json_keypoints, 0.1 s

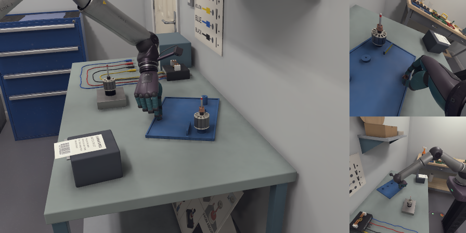R 633 -9 23, 15 -9 -98, -47 -88 1, 4, tips 15 34 125, 15 62 126, 6 44 74, -10 40 66, -22 39 59. Base. Camera 386 -955 469, 27 86 -42, 95 -32 -4
{"arm": {"points": [615.0, 1.5, 140.9, 639.1, 1.3, 22.7, 627.8, -20.0, 22.9], "thumb": [15.0, 33.6, 125.0], "index": [15.5, 61.7, 125.6], "middle": [5.9, 43.7, 74.1], "ring": [-9.6, 40.1, 65.8], "little": [-21.8, 39.2, 59.1]}, "base": [0.0, 0.0, 0.000]}

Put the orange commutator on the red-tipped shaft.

{"arm": {"points": [615.0, 1.2, 139.3, 638.1, -0.8, 21.1, 628.7, -18.5, 21.3], "thumb": [15.0, 38.9, 123.1], "index": [15.4, 56.5, 124.7], "middle": [5.9, 43.7, 73.1], "ring": [-9.7, 40.1, 65.5], "little": [-21.6, 39.2, 59.1]}, "base": [-0.1, -0.1, 0.000]}
